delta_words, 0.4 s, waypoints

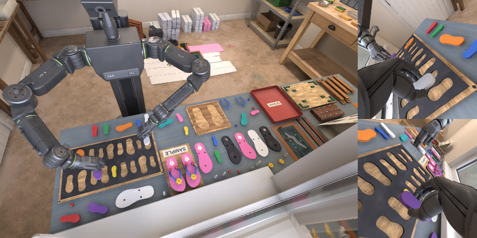R -359 836 300, 2 100 -7, 96 0 28, 25, tips 13 20 104, 20 58 105, 5 57 105, -8 34 52, -18 33 47. L -142 836 485, 2 100 -8, 96 0 29, 23, tips 12 -20 105, 20 -56 106, 5 -57 105, -8 -35 52, -18 -33 47. Base. Camera 1678, 4 81 59, 100 -5 0

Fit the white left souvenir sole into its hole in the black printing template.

R right 4 down 19 away 1 close 14t500504499i500499500m500498499r500500500l500500500 L left 1 down 19 away 5 close 15t500497500i500502500m500501500r500501501l500500500 B500500500
